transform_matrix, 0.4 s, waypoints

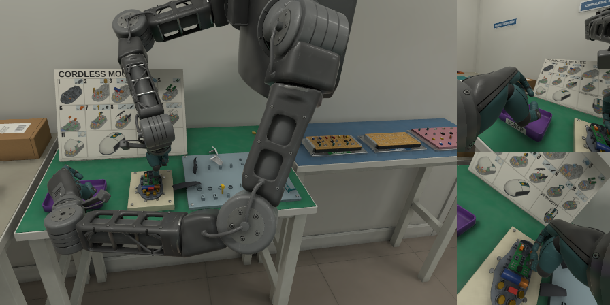R 314 -55 29, -1 1 -100, -1 -100 -1, 0, tips 18 38 107, 19 53 108, 7 43 74, -10 40 66. L 489 41 87, -25 -81 -53, -67 54 -51, 5, tips 17 -33 106, 18 -61 108, 7 -43 74, -10 -40 66. Base. Camera 290 783 587, -20 -84 -50, -98 20 5
right matrix: 1.000 -0.011 -0.006 0.314 -0.011 -1.000 0.006 -0.055 -0.006 -0.006 -1.000 0.029; gripper: 0.000; thumb: 0.018 0.038 0.107; index: 0.019 0.053 0.108; middle: 0.007 0.043 0.074; ring: -0.010 0.040 0.066
left matrix: -0.702 -0.667 -0.250 0.489 -0.222 0.539 -0.813 0.041 0.677 -0.514 -0.526 0.087; gripper: 0.005; thumb: 0.017 -0.033 0.106; index: 0.018 -0.061 0.108; middle: 0.007 -0.043 0.074; ring: -0.010 -0.040 0.066
base: 0.000 0.000 0.000

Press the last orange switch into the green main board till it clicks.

right matrix: 1.000 -0.011 -0.007 0.314 -0.011 -1.000 0.005 -0.055 -0.007 -0.005 -1.000 0.019; thumb: 0.018 0.042 0.107; index: 0.019 0.052 0.108
left matrix: -0.702 -0.667 -0.250 0.489 -0.223 0.539 -0.812 0.042 0.677 -0.514 -0.527 0.087; thumb: 0.017 -0.033 0.107
